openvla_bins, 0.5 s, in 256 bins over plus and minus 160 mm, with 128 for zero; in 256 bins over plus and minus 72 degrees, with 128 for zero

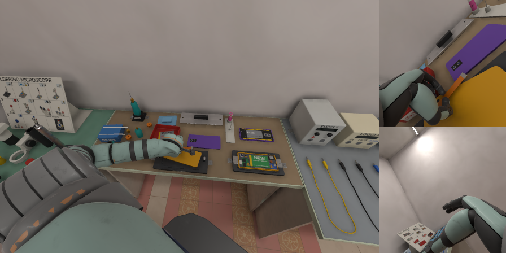R 497 391 291, 55 -70 46, 74 15 -65, 81, tips 13 -10 103, 18 89 104, 3 90 105. L -45 110 750, 5 65 76, -1 76 -65, 1, tips 14 -28 90, 15 -48 92, 6 -36 56. Base. Head 37 45. Camera 659, -5 -65 -76

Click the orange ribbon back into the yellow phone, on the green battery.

128 128 128 128 128 128 255 128 128 128 128 128 128 128 128 128 127 119 117 128 128 128 1 128 128 128 128 128 128 128 128 128 128 128 128 128 128
